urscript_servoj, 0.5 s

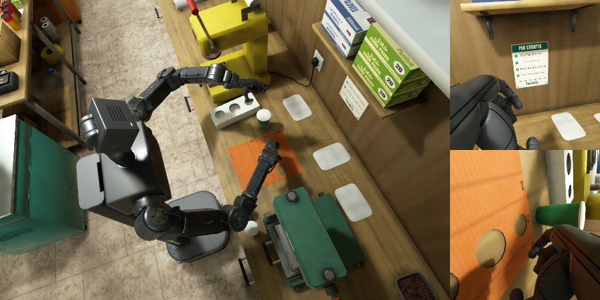R joints 49 11 -59 67 50 -48 -68, 625 19 75, 61 -10 -79, -9 98 -19, 28, tips 13 11 90, 13 67 91, 5 37 62, -8 34 56, -18 33 50. L joints 54 52 -39 114 54 -59 68, 584 162 367, 25 -60 -76, -97 -15 -20, 26, tips 13 -12 91, 13 -66 91, 5 -37 63, -9 -34 56, -18 -33 50. Torso joints 853. Base. Camera 340 -456 1257, 3 45 -89, 94 -32 -12
servoj([0.8500, 0.1945, -1.0309, 1.1637, 0.8738, -0.8380, -1.1946]) # right
rq_move(166) # right
set_thumb([0.013, 0.011, 0.090]) # right
set_index([0.013, 0.067, 0.091]) # right
set_middle([0.005, 0.037, 0.062]) # right
set_ring([-0.008, 0.034, 0.056]) # right
set_little([-0.018, 0.033, 0.050]) # right
servoj([0.9405, 0.9111, -0.6882, 1.9823, 0.9493, -1.0353, 1.1939]) # left
rq_move(172) # left
set_thumb([0.013, -0.012, 0.091]) # left
set_index([0.013, -0.066, 0.091]) # left
set_middle([0.005, -0.037, 0.063]) # left
set_ring([-0.009, -0.034, 0.056]) # left
set_little([-0.018, -0.033, 0.050]) # left
set_torso([0.853])
set_base([0.000, 0.000, 0.0000])

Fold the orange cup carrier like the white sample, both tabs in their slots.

servoj([0.8621, 0.1350, -0.9079, 0.8641, 1.2096, -0.8881, -1.3744]) # right
rq_move(165) # right
set_thumb([0.013, 0.012, 0.091]) # right
set_index([0.013, 0.067, 0.092]) # right
set_ring([-0.008, 0.034, 0.055]) # right
servoj([1.0485, 0.6514, -0.9581, 1.6066, 0.8632, -1.0885, 0.8511]) # left
set_thumb([0.013, -0.013, 0.090]) # left
set_index([0.013, -0.065, 0.092]) # left
set_middle([0.005, -0.037, 0.062]) # left
set_torso([0.854])
set_base([0.000, 0.000, -0.0001])
